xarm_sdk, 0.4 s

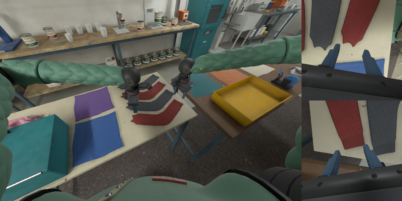R 621 -243 111, 0 0 -100, 70 72 0, 53. L 525 48 134, 0 0 -100, -100 3 0, 54. Base. Head -5 48. Camera 135 -8 617, 66 -6 -75, -9 -100 0
right.set_servo_cartesian([621.4, -242.9, 111.0, -179.8, -0.1, 135.7])
right.set_gripper_position(413)
left.set_servo_cartesian([525.0, 47.5, 133.5, 179.8, 0.0, -91.8])
left.set_gripper_position(417)
base.move(0.0, 0.0, 0.0)
head.move(-4.9, 48.0)

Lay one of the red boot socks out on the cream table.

right.set_servo_cartesian([621.4, -243.2, 110.9, -179.8, 0.0, 135.7])
left.set_servo_cartesian([525.2, 24.7, 103.4, 179.6, -0.3, -97.2])
base.move(0.0, -0.1, 0.0)
